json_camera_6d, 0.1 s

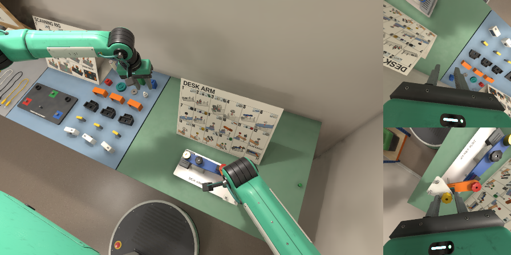R 148 208 731, 11 42 90, -39 -82 43, 36. L -184 -161 817, 11 42 90, -99 1 12, 37. Base. Camera 968, -11 -42 -90
{"right": {"position": [0.148, 0.208, 0.731], "rotation": [-0.915, 0.397, -0.071, -0.387, -0.815, 0.431], "gripper": 0.036}, "left": {"position": [-0.184, -0.161, 0.817], "rotation": [-0.047, 0.906, -0.421, -0.992, 0.006, 0.123], "gripper": 0.037}, "base": [0.000, 0.000, 0.000]}

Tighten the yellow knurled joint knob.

{"right": {"position": [0.149, 0.208, 0.731], "rotation": [-0.807, 0.567, -0.166, -0.580, -0.707, 0.404], "gripper": 0.036}, "left": {"position": [-0.184, -0.161, 0.817], "rotation": [-0.047, 0.906, -0.421, -0.992, 0.006, 0.122], "gripper": 0.037}, "base": [0.000, 0.000, 0.000]}
